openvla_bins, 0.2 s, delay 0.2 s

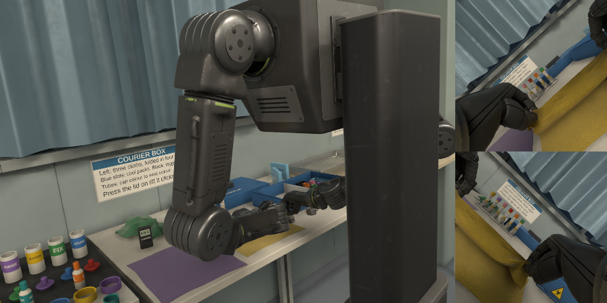R 194 208 1110, -27 79 56, -62 -58 53, 0, tips 13 37 102, 15 49 105, 4 48 105, -11 44 102, -23 45 92. L 40 239 996, -19 77 61, 51 61 -61, 0, tips 12 -39 102, 18 -48 105, 3 -47 104, -10 -43 102, -23 -44 92. Base. Camera 473, -10 -98 -19

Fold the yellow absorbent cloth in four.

124 122 131 122 129 124 0 128 128 128 128 128 128 128 128 128 128 128 128 128 128 128 123 120 133 122 129 125 0 128 128 128 128 128 128 128 128 128 128 128 128 128 128 128 128 128 128
